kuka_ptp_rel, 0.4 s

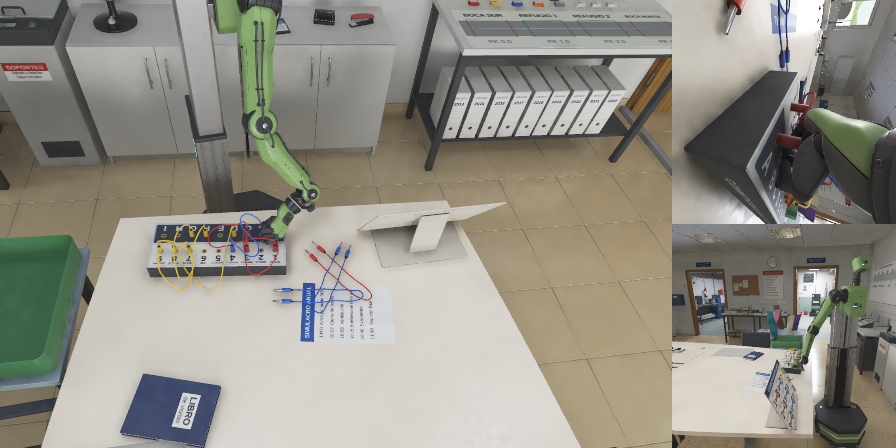R joints -15 28 47 -90 80, -25 -470 64, -79 29 -55, -33 -94 -2, 2, tips 15 34 106, 18 57 109, 7 45 63, -10 43 56. Torso joints 913. Base. Camera -199 -1463 1358, 26 58 -77, 94 -32 8

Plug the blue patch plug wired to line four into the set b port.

PTP_REL {A1 -1.80, A2 0.39, A3 3.20, A4 -0.23, A5 -1.82}
GRIP(0.3)
